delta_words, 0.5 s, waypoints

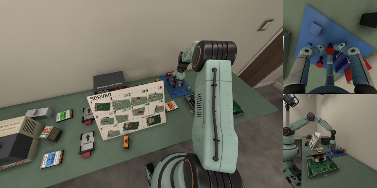R 284 646 604, 0 100 0, -28 0 96, 22, tips 0 -18 147, 17 10 147, -17 10 148. Base. Camera 695, 0 79 61, 100 0 0

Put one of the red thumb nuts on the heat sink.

R right 0 close 18t500515492i483491490m518490490
